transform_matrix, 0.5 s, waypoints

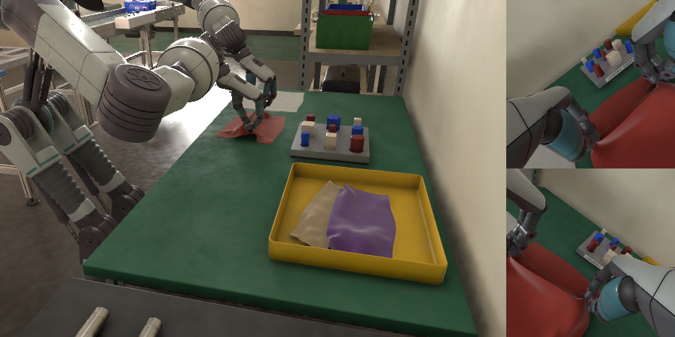R 553 86 848, -1 0 -100, 100 7 -1, 0, tips 21 66 149, 32 80 154, 6 66 150. L 557 282 848, 2 0 -100, -99 14 -2, 0, tips 18 -55 150, 31 -61 154, 5 -64 155. Base. Camera 840 -1034 1303, -20 86 -47, 97 23 0
right matrix: -0.071 0.997 -0.007 0.553 0.997 0.071 0.002 0.086 0.002 -0.007 -1.000 0.848; gripper: 0.000; thumb: 0.021 0.066 0.149; index: 0.032 0.080 0.154; middle: 0.006 0.066 0.150
left matrix: -0.142 -0.990 0.018 0.557 -0.990 0.142 -0.005 0.282 0.002 -0.018 -1.000 0.848; gripper: 0.000; thumb: 0.018 -0.055 0.150; index: 0.031 -0.061 0.154; middle: 0.005 -0.064 0.155
base: 0.000 0.000 0.000

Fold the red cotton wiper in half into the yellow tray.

right matrix: -0.071 0.997 -0.002 0.553 0.997 0.071 0.003 0.086 0.003 -0.002 -1.000 0.848; thumb: 0.026 0.089 0.135; index: 0.030 0.059 0.147; middle: 0.007 0.064 0.149
left matrix: -0.142 -0.990 0.014 0.557 -0.990 0.141 -0.008 0.282 0.006 -0.015 -1.000 0.848; thumb: 0.026 -0.085 0.136; index: 0.028 -0.037 0.142; middle: 0.007 -0.050 0.147
